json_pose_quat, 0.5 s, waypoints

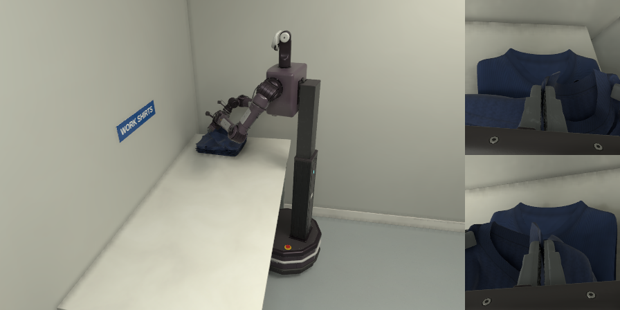R 632 -134 964, 51 47 -72, 40 -87 -29, 4. L 615 -11 964, 64 -26 -72, -6 -95 29, 3. Base. Camera -558 1850 1909, 42 -78 -47, -89 -45 -4
{"right": {"position": [0.632, -0.134, 0.964], "rotation": [0.209, -0.915, -0.148, -0.310], "gripper": 0.004}, "left": {"position": [0.615, -0.011, 0.964], "rotation": [0.149, 0.927, 0.023, 0.343], "gripper": 0.003}, "base": [0.000, 0.000, 0.000]}

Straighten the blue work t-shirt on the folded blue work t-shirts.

{"right": {"position": [0.684, -0.142, 0.919], "rotation": [0.188, -0.939, -0.136, -0.253], "gripper": 0.001}, "left": {"position": [0.658, 0.014, 0.919], "rotation": [0.141, 0.947, 0.043, 0.285], "gripper": 0.000}}
